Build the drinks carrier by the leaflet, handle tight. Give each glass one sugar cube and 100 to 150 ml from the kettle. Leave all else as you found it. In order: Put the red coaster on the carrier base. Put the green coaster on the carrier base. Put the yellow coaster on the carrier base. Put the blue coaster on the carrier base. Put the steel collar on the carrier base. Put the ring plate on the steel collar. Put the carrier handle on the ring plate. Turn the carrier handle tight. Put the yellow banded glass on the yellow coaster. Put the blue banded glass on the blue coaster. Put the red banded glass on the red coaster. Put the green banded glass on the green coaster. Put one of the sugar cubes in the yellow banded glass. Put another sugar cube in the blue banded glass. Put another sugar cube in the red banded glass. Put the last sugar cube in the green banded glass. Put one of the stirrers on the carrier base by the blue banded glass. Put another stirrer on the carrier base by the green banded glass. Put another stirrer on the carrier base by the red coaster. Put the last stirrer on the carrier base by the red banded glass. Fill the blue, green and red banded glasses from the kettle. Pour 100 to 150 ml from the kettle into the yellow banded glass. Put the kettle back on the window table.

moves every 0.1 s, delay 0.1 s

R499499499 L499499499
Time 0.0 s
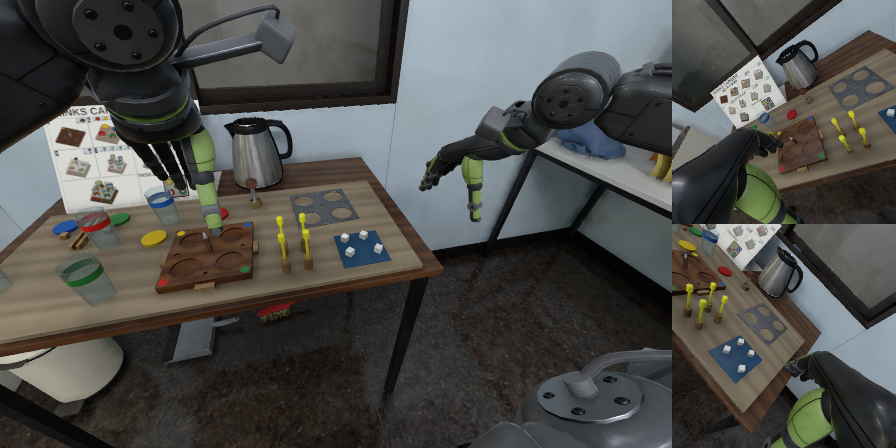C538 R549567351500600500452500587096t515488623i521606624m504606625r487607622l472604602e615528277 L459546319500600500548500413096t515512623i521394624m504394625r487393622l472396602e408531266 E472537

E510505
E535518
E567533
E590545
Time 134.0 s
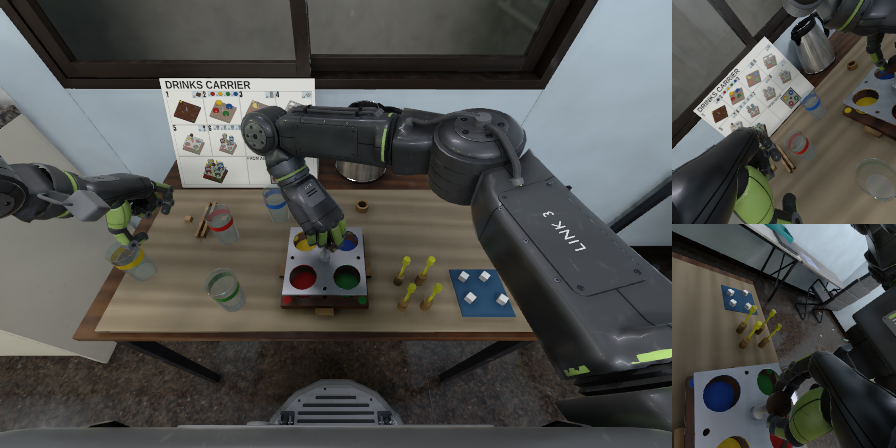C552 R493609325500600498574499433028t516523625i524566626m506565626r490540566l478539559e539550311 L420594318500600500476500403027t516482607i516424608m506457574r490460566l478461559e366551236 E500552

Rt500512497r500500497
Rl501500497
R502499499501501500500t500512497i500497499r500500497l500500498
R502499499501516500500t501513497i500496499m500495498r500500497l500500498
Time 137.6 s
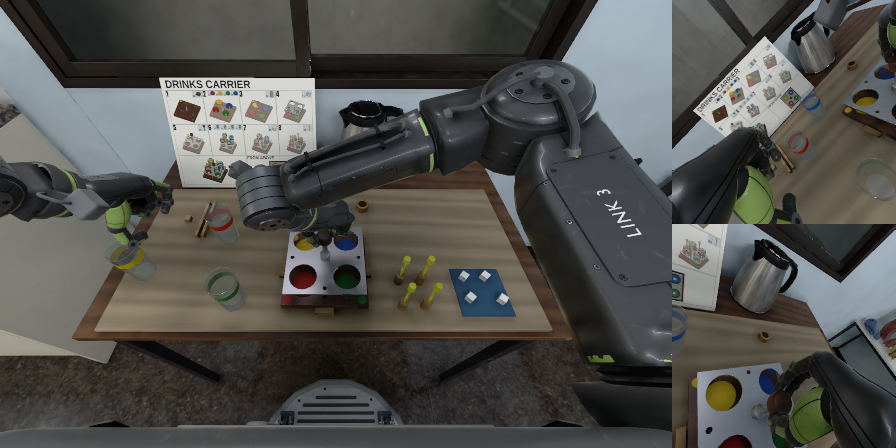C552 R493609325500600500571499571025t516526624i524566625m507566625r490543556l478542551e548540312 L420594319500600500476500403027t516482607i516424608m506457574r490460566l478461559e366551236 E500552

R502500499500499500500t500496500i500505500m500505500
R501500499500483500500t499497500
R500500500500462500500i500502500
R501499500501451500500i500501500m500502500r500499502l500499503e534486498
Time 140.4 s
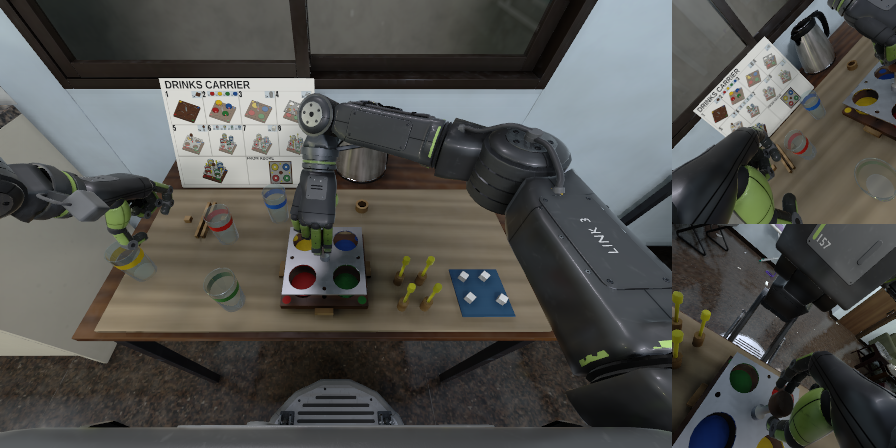C552 R493609324499600499502499400036t515521625i524572625m507572625r490540566l478539560e552555313 L420593318500600500476500403027t516482607i516424608m506457574r490460566l478461559e366551235 E500552

R502499500502447499500t500503499i500499500m500499499e468486496
R502499500502454499500t500508499i499497500m500497499r500500499l501500498e477482496
R501499499501474499500t500512497i499498499m499498498r500500497l501500497
R502499499501491499500t500514497i499495499m499495499
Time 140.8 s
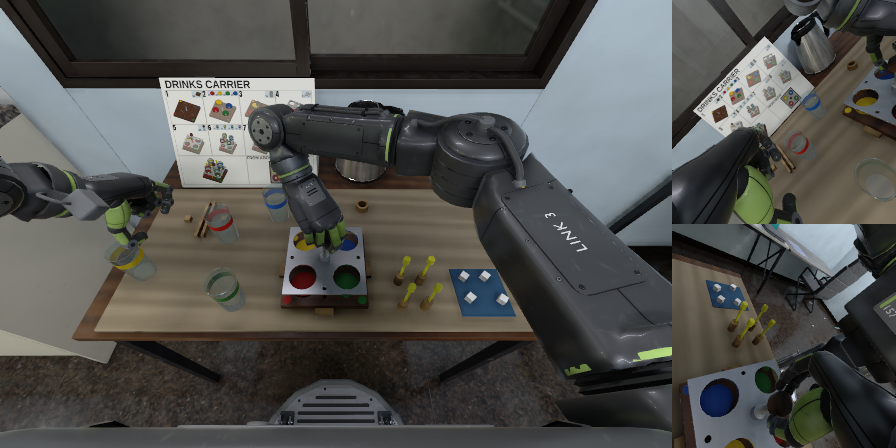C552 R493609325499600499570500428030t516524624i524569625m507569625r490540566l478539560e540550311 L420593318500600499476500403027t516482607i516424608m506457574r490460566l478461559e366551236 E500552

Rt500515497i500495499m500494499r500500497l501500497
Rr500500497
R502499499501507499500t500520494i499493498m500492497l500500498
R502499499501525499500t502534486i498487496m499485494r500500497l500500498
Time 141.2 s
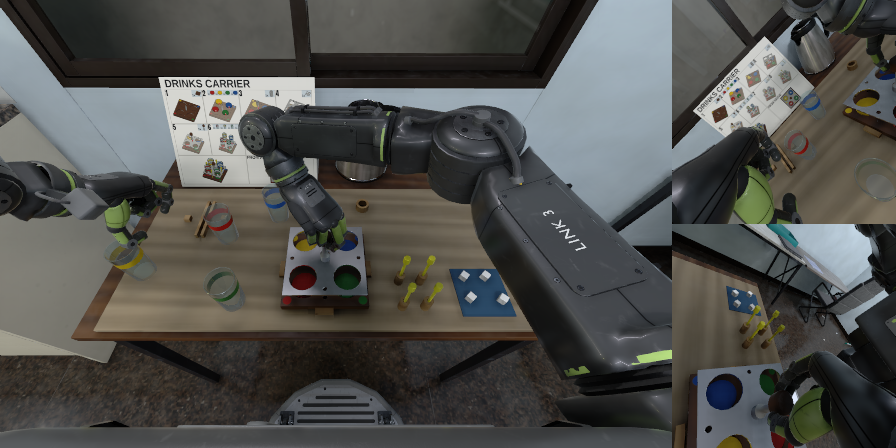C552 R493609324500600498575499434025t517526624i523566625m506566625r490540562l479539556e539549311 L420593318500600500476500403027t516482607i516424608m506457574r490460566l478461559e366551236 E500552

R502500500501542500500t504541480i498483494m499482491l500500498e516507504
R502499499501549500500t504540481m499481492r500501497l500501498
R502499499501550499500t504540481i498481494m500480491l500501498e532504503
R502499499501550499500
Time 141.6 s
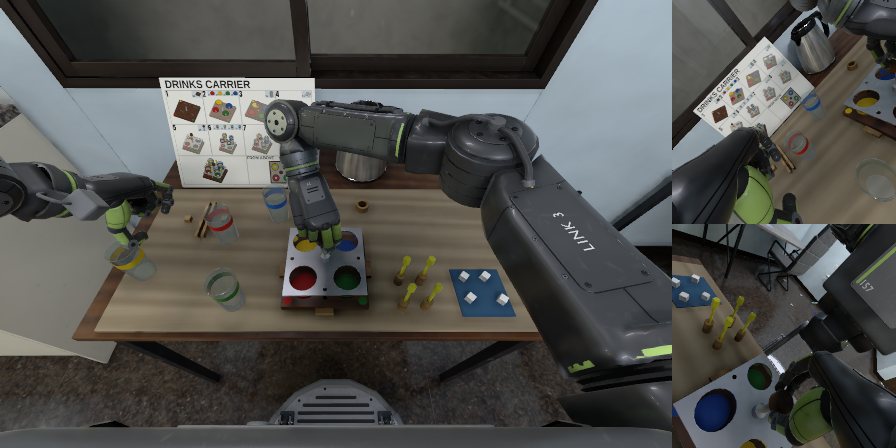C552 R493609324500600499532499405022t516529624i524565624m506566624r490540559l479540553e545553312 L420593318500600500476500403027t516482607i516424608m506457574r490460566l478461559e366551236 E500552

R502499500501550499500r499501499l500501499e542501500
R502499500500551500500
R502499501501551500500e549496494
R502499501501551500500t506541480m497479490r500501499l500501499
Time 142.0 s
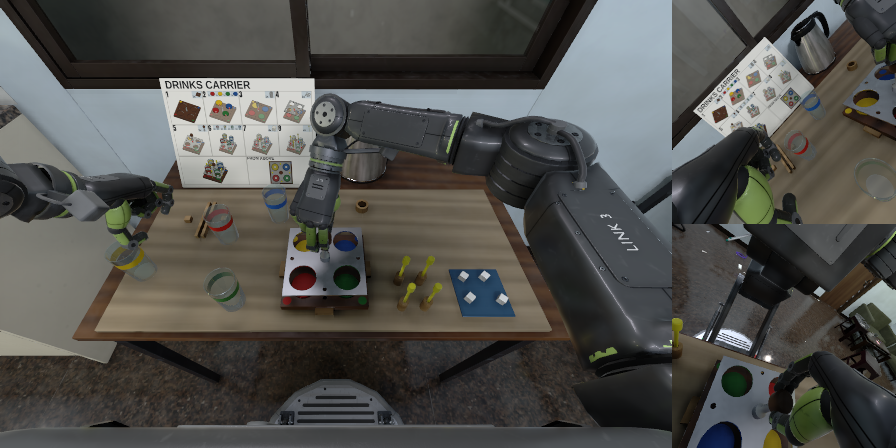C552 R493609324500600499460499408022t515528624i525564625m508567625r490541557l478541552e563554312 L420594318500600500476500403027t516482607i516424608m506457574r490460566l478461559e366551236 E500552

R502499501501551500500e543489489
R502499501501551500500
R501499502501548501500e528473488
R501499501500540501500e516465490
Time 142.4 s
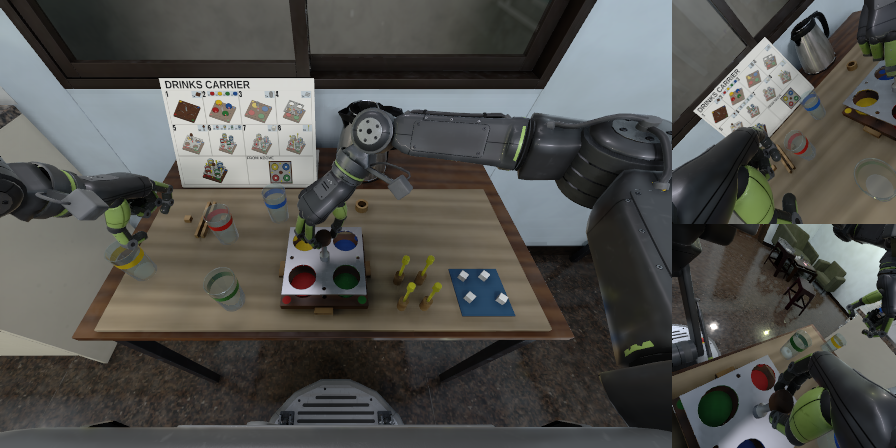C552 R493609325501600500408500461022t515529624i525565625m505566624r490542556l478542551e581549308 L420593319500600500476500403027t516482607i516424608m506457574r490460566l478461559e365551236 E500552

R501499501501534500500
R501499501501532500500
R501498501501528501500e487455493
R502499501501525500500e485462494
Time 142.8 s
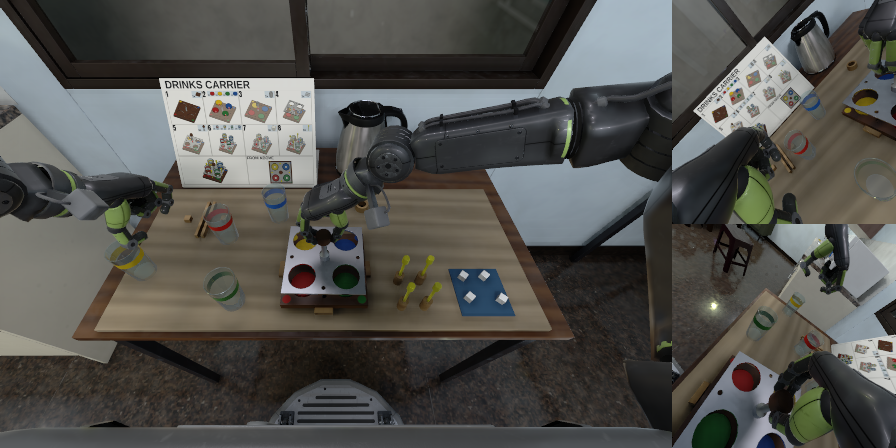C552 R492609325500600500401500514022t515529624i525565625m504566624r490542556l478542551e584533305 L420593319500600500476500403027t516482607i516424608m506457574r490460566l478461559e365551236 E500552

R502499501500523500500t507540480i496481492m501480491r500501500e493485497
R502499501500523500500e504508501
R502499500500529500500e510529506
R503499501500540500500e502536510
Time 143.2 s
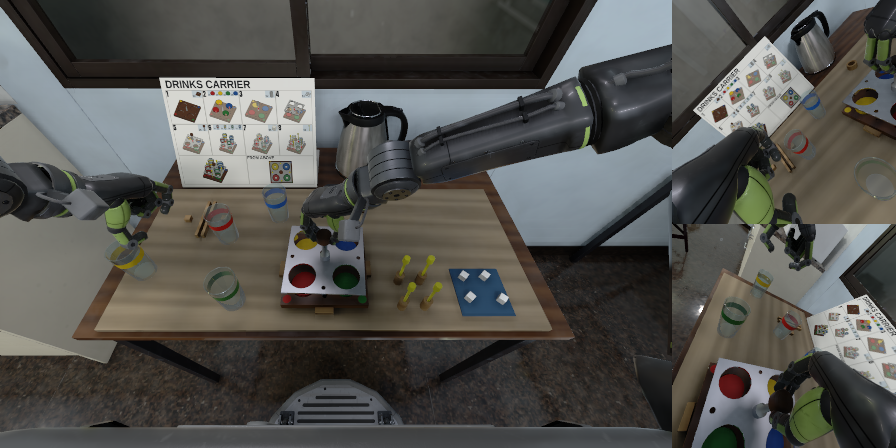C552 R493609325500600500412500547022t515529624i525565625m507566624r490543556l478542551e582526304 L420593319500600500476500403027t516482607i516424608m506457574r490460566l478461559e366551236 E500552

R503499501501548500500
R502499501501551499500
R502499501500551499500t511540480m498478490e457503513
R503499501500551499500
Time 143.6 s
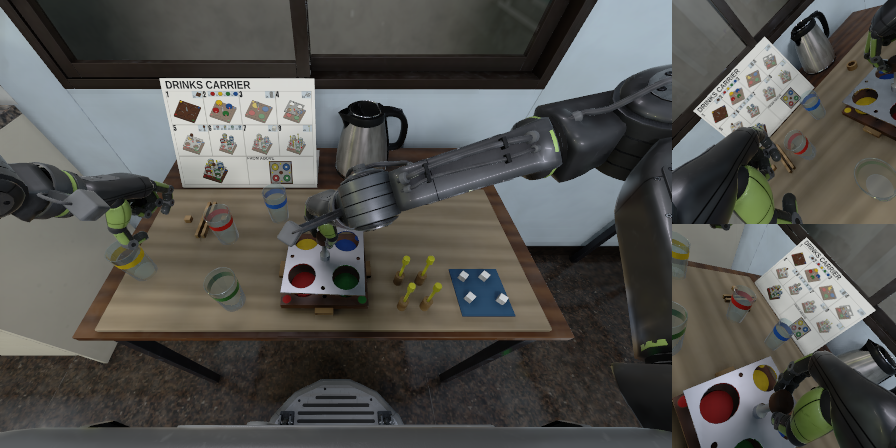C552 R492609324499600500458500591022t511529624i525564624m508567625r490543556l478542551e577538309 L420594319500600500476500403027t516482607i516424608m506457574r490460566l478461559e366551236 E500552

R505499501500551499500t517540480i496483494e453504508
R505499500500551499500e452499504
R504499499500540498500t522539481i496484494e463499502
R504499499499520498500t524538482i496486494m497478490e482501501
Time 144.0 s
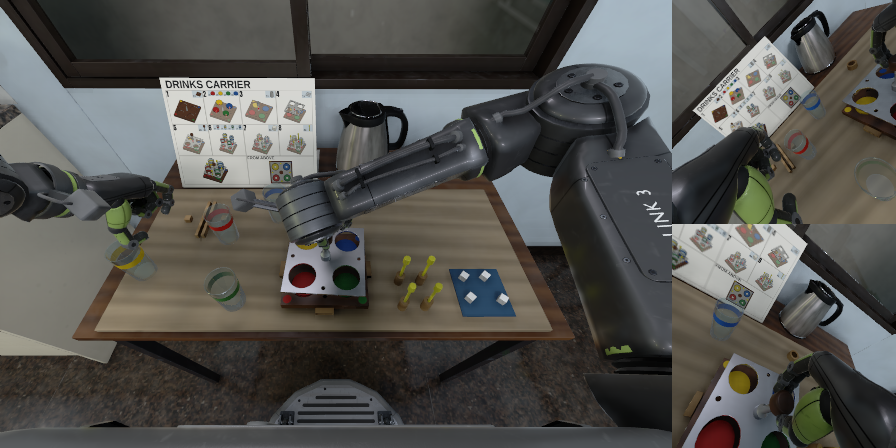C552 R492609325499600501531500595020t505529623i525562624m508567625r490543556l478542551e558539312 L420594319500600499476500403027t516482607i516424608m506457574r490460566l478461559e366551236 E500552

R505500498t526536483i496488495e494500500
Rt526534485i496489496m497478491
Rt525534485m497480491
Rt520534485i495483494m498485493
